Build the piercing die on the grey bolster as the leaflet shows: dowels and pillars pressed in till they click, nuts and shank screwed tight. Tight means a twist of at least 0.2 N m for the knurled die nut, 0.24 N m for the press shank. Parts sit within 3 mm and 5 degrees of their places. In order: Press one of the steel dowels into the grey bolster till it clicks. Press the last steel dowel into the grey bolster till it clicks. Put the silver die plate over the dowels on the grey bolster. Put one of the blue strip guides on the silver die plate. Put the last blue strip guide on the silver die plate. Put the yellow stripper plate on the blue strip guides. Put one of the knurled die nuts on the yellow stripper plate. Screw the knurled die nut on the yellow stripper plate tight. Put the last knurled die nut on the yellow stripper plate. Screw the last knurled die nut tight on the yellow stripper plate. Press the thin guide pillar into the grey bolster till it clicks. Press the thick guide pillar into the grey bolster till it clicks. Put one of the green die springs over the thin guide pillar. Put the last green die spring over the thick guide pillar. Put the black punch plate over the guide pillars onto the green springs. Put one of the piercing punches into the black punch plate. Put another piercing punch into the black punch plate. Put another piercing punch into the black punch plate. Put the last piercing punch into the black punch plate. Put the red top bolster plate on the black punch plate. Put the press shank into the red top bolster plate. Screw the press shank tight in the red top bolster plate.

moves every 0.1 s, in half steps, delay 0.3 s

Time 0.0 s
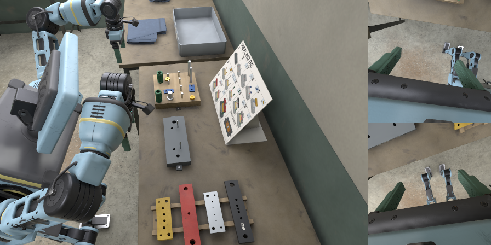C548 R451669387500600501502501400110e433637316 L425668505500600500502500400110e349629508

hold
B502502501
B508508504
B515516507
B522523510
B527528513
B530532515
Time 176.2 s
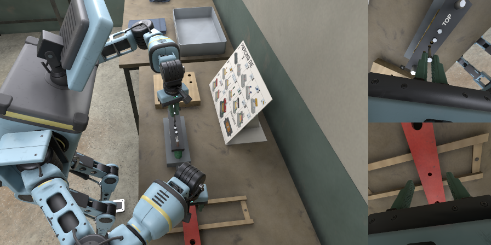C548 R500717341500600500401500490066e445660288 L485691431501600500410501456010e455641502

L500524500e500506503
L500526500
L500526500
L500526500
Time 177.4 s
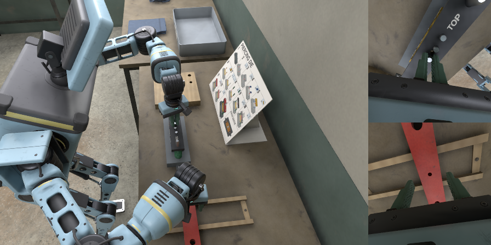C548 R500717341500600500401500490066e445660288 L485706431501600500410501456010e456649503

L500500500500500500510
L498494501
L500468503
L500438513e492466509
L502430546e478464539
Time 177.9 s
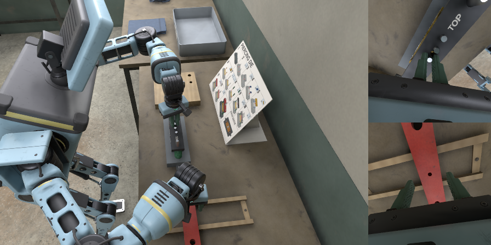C548 R500717341500600500401500490066e445660288 L485707431501600500410501456018e456649503

L502442582e467474567
L502476611498500501500e459492584
L503502621
L502518624
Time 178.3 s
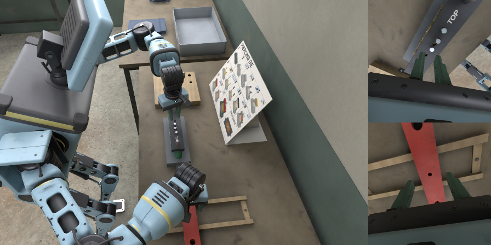C548 R500717341500600500401500490066e445660288 L485696435501600500410501456020e454644507

L502518624
L501518625e441518576
L501520625e439514567
L502518624e438514560
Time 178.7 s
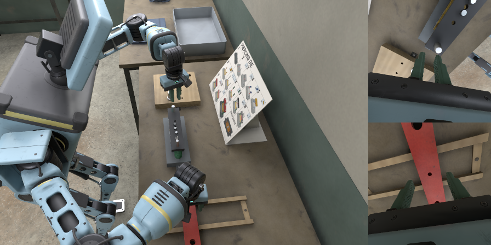C548 R500717341500600500401500490066e445660288 L486694460501600499410500456020e444645526

L502518624e440514553
L502518624
L502520624
L502520624
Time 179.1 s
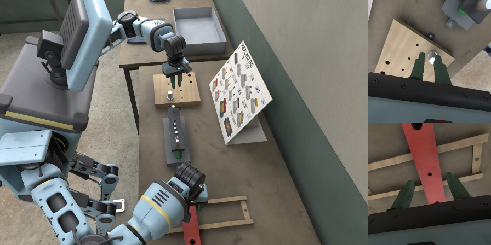C548 R500717341500600500401500490066e445660288 L487698487501600499410500456020e431649541

L501520622e457510526
L502520611e466506518
L503522594
L501532567
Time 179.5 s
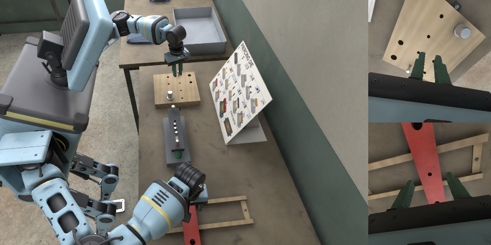C548 R500717341500600500401500490066e445660288 L488702514501600499410501456020e419653550

L501536541
L500522518
L500508506
hold
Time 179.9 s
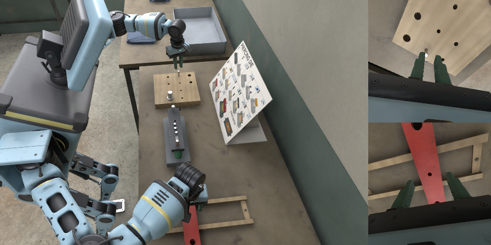C548 R500717341500600500401500490066e445660288 L488708534501600499410501456020e413655553

hold
L500510500500500500506
L502520499
L502530499
